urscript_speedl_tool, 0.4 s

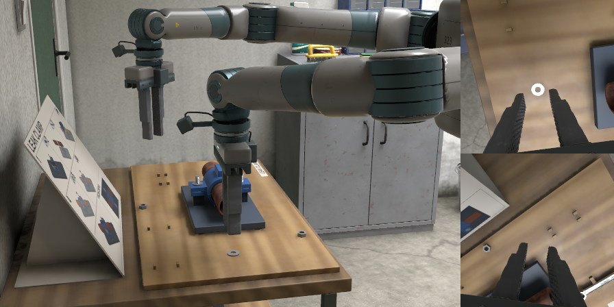R -191 384 1468, 1 100 0, 55 -1 84, 30. L -1 466 1095, 0 100 0, -18 0 98, 36. Base. Camera 1342, 0 29 96, 100 1 0

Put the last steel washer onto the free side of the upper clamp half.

speedl(in_tool([0.000, 0.000, 0.000, 0.00, 0.00, 0.00]), a=5) # right
rq_move(196) # right
speedl(in_tool([-0.001, 0.000, 0.002, 0.00, 0.00, 0.00]), a=5) # left
rq_move(182) # left
set_base([0.000, 0.000, 0.000])
